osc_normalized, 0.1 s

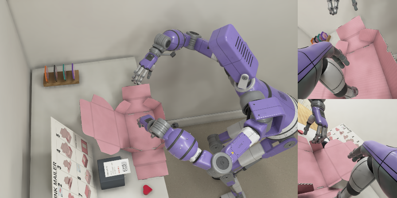R 580 -173 185, 37 29 -88, 58 67 46, 96, tips 15 -12 123, 21 106 124, 4 106 125, -12 107 121. L 594 97 116, 4 -12 -99, -33 94 -12, 57, tips 15 -12 124, 21 -84 126, 4 -84 125, -12 -86 122. Base. Camera 770 1111 1559, -11 -64 -76, -99 16 1

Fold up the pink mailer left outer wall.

[0.017, 0.058, -0.006, -0.051, 0.010, 0.082, -1.00, 0.000, 0.000, 0.000, 0.000, 0.000, 0.000, 0.000, 0.000, 0.000, 0.000, 0.000, 0.000, -0.030, 0.055, 0.025, -0.024, 0.028, 0.099, -0.02, 0.000, 0.000, 0.000, 0.000, 0.022, 0.000, 0.000, 0.016, 0.000, 0.000, 0.006, 0.000, 0.000, 0.000, 0.000]
